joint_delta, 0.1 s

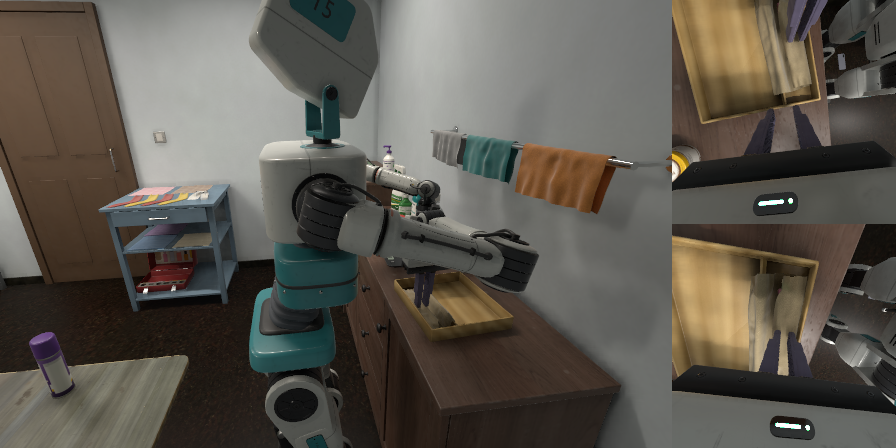R joints 74 12 -96 103 -108 81 -1, 353 31 42, 0 7 -100, -100 -5 0, 14. L joints 73 52 -86 101 -83 78 -42, 406 188 76, -19 -28 -94, -98 0 19, 34. Torso joints 396. Base. Camera -10 -725 588, 14 93 -35, 99 -15 -2

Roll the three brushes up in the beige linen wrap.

R497499498498497498499500
